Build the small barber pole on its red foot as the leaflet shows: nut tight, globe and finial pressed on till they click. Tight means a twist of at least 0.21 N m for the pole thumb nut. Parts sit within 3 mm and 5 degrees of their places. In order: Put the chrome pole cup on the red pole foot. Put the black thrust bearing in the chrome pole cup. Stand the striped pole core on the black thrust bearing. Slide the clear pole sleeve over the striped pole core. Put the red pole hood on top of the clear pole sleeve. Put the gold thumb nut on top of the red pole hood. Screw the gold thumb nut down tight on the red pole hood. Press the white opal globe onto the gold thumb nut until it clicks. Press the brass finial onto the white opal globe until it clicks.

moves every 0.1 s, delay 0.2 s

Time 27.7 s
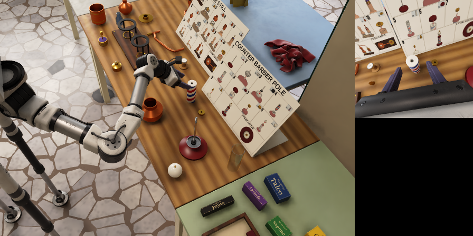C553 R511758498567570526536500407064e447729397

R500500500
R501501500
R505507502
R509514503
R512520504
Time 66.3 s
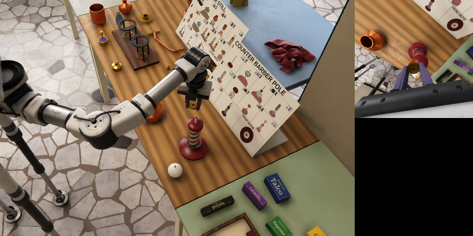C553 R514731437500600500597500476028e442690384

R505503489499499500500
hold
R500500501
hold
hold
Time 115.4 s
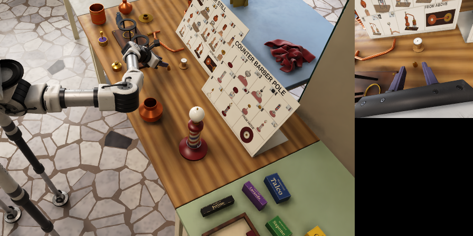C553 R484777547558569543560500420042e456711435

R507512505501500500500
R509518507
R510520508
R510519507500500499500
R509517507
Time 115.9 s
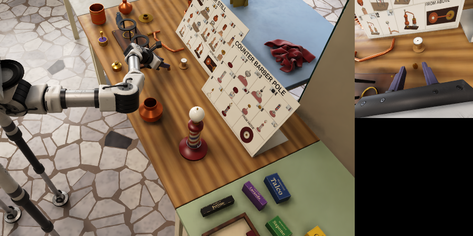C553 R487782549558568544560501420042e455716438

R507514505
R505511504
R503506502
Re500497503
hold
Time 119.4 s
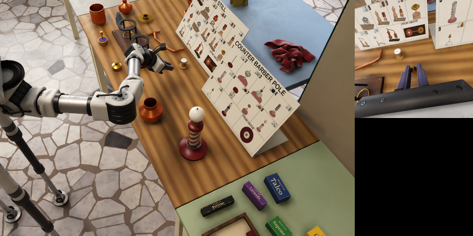C553 R494761521564568536549500413016e454700412

R512467450500507501500
R512467450500507500500
R513467450500507500500e480475463
R513468450500507500500
R513467450500507500500
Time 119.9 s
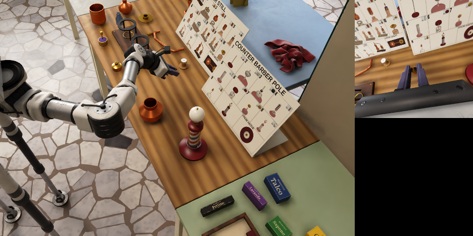C553 R500746498567568529539500408016e448691396

R513469449500507500500
R513468449500507500500
R513469449500507500500e472482472
R513470449500507500500
R514471450500506500500e475497474
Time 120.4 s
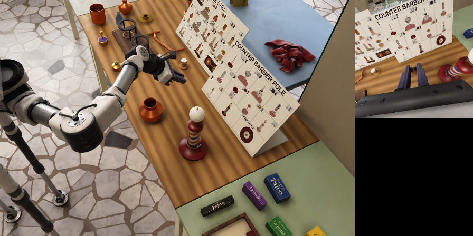C553 R507728470570568520527500404016e433679375

R514475451500505500500e479510475
R514480454500505500500e482510479
R511487464
R508492475499502500500
R504498487
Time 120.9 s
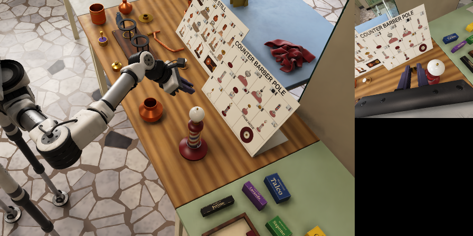C553 R514716447572568514518501402016e422680363

R502500495500501500500
hold
R500500500
R500500499
R501500495
R503501489
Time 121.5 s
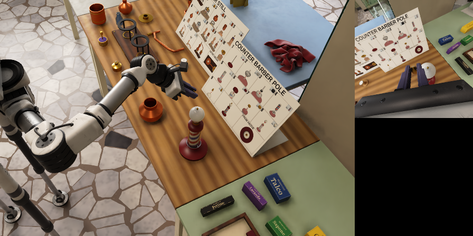C553 R515716443572568513517500401016e421680362

R505502483
R505504481
R504506485
R504508490
R503508495
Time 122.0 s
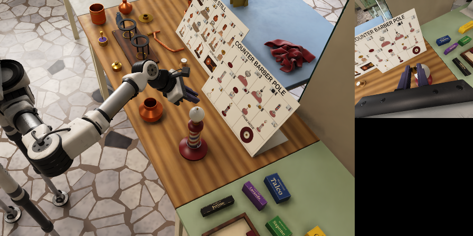C553 R517716437572568513517500401016e418682360

R503507498
R502507499
R502507499
R501506499
R500504500
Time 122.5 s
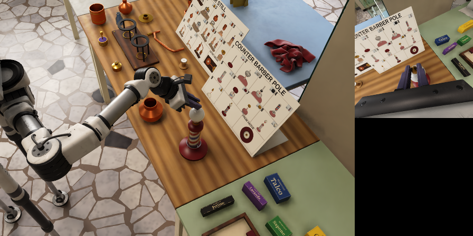C553 R518721434572568513517500401016e418685358

hold
hold
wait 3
R499501500
hold
hold
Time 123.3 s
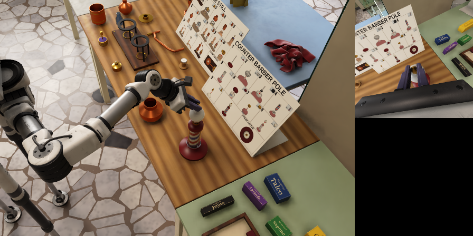C553 R519722434572568513517500401016e418685358

R499503500
R499505500
R499506500
R499505500
hold
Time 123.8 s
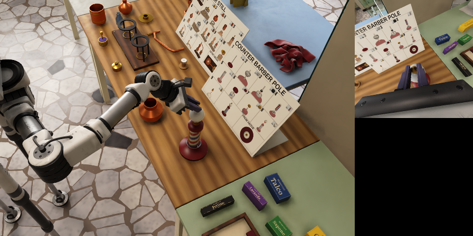C553 R519723434572568513517500401016e418686358

hold
R499502500
R499500500
R499499500
hold
hold
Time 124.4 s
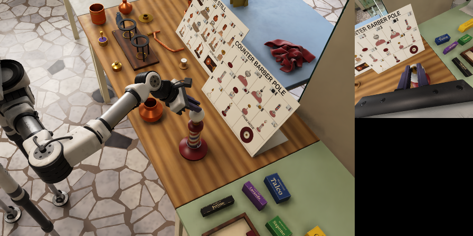C553 R519723434572568513517500401016e418686358

hold
R498498500
hold
hold
R499499500
hold
hold
hold
R499499500500500500516
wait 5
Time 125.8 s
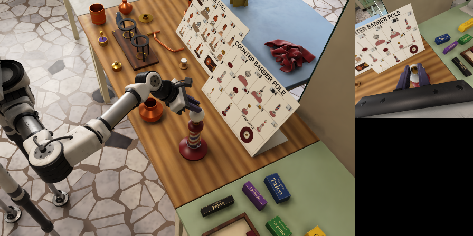C553 R519723434572568513517500401027e418686358

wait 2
R494496499
R488491498500500500540
R481487497500500500540
R477485496500500500540
R471482495500500500540
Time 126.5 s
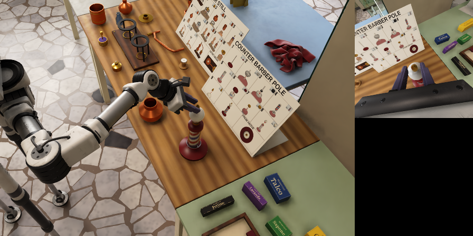C553 R515721433572568513517500401032e415684356

R467480495500500500540
R466480495500500500540
R469482495500500500540
R476487496500500501540
R484491497
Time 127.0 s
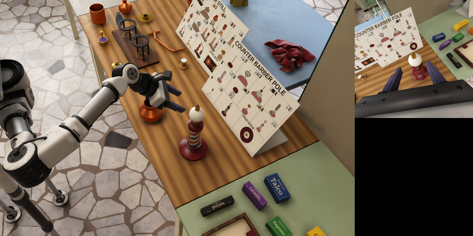C553 R500712431572568513517500401072e403679351

R492495499
hold
hold
hold
hold
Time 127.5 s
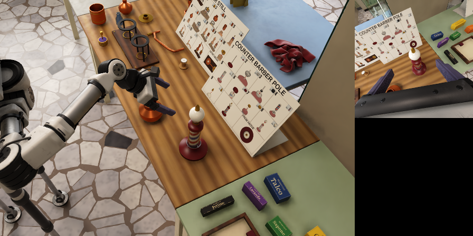C553 R494708430572568513517500401110e400678350

hold
hold
hold
hold
hold
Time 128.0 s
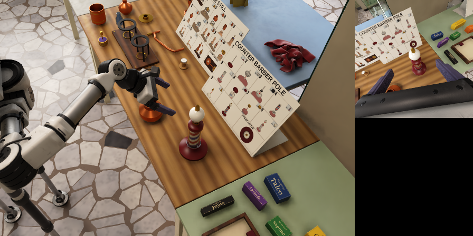C553 R494708430572569513517500401110e400678350

hold
hold
hold
hold
hold
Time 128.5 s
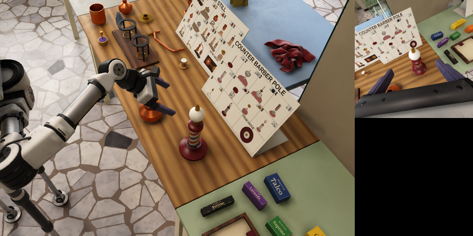C553 R494708430572569513517500401110e400678350

done
